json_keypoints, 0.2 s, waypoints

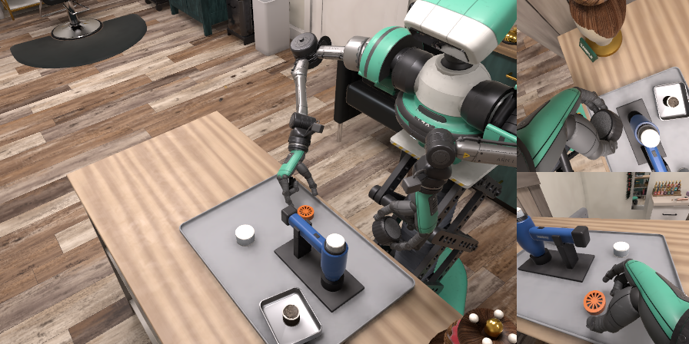R 437 -131 58, 3 64 -77, 100 -5 -1, 46, tips 15 5 125, 15 88 126, 7 44 74, -10 40 66, -22 39 59. L 465 188 227, 28 -58 -76, 8 -78 63, 52, tips 15 -13 124, 24 -79 125, 6 -81 126, -10 -43 56, -22 -42 51. Base. Camera 1016 555 957, -40 -63 -66, -81 58 -6
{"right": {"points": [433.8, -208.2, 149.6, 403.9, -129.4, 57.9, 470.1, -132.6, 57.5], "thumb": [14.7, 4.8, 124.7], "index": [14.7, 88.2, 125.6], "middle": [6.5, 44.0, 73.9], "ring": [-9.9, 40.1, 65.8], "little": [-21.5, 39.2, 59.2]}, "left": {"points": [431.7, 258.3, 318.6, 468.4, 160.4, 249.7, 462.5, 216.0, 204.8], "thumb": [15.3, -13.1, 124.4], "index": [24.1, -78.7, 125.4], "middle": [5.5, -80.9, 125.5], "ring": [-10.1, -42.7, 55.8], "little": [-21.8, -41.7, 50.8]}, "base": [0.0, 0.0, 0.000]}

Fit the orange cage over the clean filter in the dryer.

{"right": {"points": [434.6, -206.0, 144.2, 407.2, -127.4, 52.5, 468.6, -130.4, 52.2], "thumb": [14.7, 7.8, 124.7], "index": [14.7, 84.2, 125.6], "middle": [6.5, 43.8, 73.2], "ring": [-10.0, 40.1, 65.0], "little": [-21.3, 39.2, 59.2]}, "left": {"points": [431.8, 258.3, 318.5, 467.9, 166.0, 245.0, 463.2, 210.2, 209.4], "thumb": [16.6, -35.0, 121.3], "index": [23.1, -68.9, 123.7], "middle": [5.5, -69.8, 123.4], "ring": [-10.3, -42.9, 55.5], "little": [-21.4, -41.5, 51.3]}, "base": [-0.2, -0.1, 0.000]}
